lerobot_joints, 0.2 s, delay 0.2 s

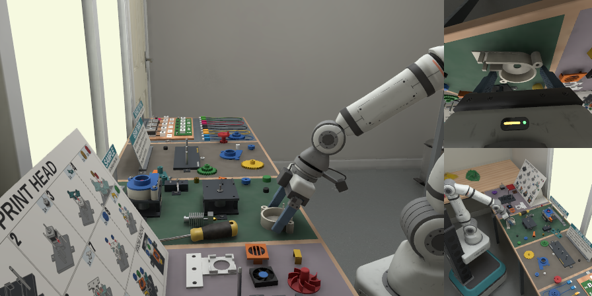R joints 37 -15 144 10 24 -17, 346 -199 821, 41 -23 -88, 47 88 -1, 94. Torso joints 252. Camera 813 446 1244, -43 -85 -31, -90 44 1
{"j1.pos": 37.4, "j2.pos": -15.4, "j3.pos": 143.7, "j4.pos": 9.7, "j5.pos": 24.2, "j6.pos": -17.0, "grip.pos": 86, "t1.pos": 252.0}

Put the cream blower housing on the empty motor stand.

{"j1.pos": 37.4, "j2.pos": -15.4, "j3.pos": 143.7, "j4.pos": 9.7, "j5.pos": 24.2, "j6.pos": -17.0, "grip.pos": 63, "t1.pos": 252.0}
